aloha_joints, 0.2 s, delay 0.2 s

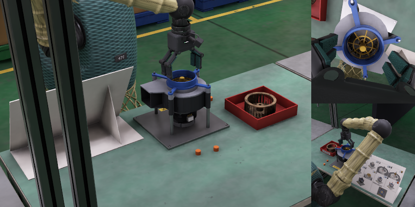R joints 142 27 52 112 -50 -69 68, 623 -45 214, 0 0 -100, -11 -99 0, 111. Torso joints 508. Base. Camera 1816 -1129 987, -68 55 -49, 65 76 -4
[2.471, 0.475, 0.910, 1.963, -0.866, -1.210, 1.187, 1.00, 0.508, 0.000, 0.000, 0.000]

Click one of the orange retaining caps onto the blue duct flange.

[2.428, 0.459, 0.913, 1.816, -0.861, -1.272, 1.092, 0.40, 0.508, 0.000, 0.000, 0.000]
